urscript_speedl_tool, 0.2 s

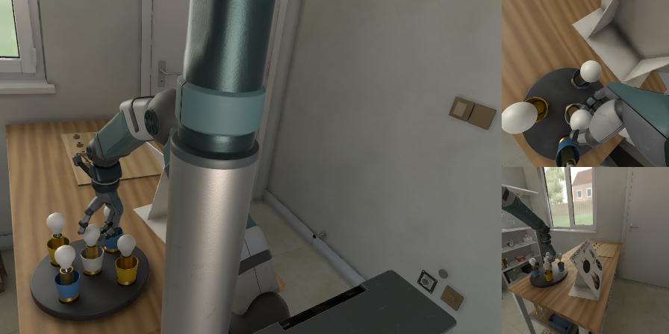R -324 641 797, -42 80 -43, 56 60 57, 38, tips 15 18 124, 21 72 125, 4 71 125. Base. Camera 796, 6 44 89, 99 -14 0

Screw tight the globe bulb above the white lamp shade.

speedl(in_tool([-0.007, -0.001, -0.003, 0.00, 1.27, 1.68]), a=5)
rq_move(193)
set_thumb([0.000, 0.000, 0.000])
set_index([0.000, 0.000, 0.000])
set_middle([0.000, 0.000, 0.000])
set_base([0.000, 0.000, 0.00])
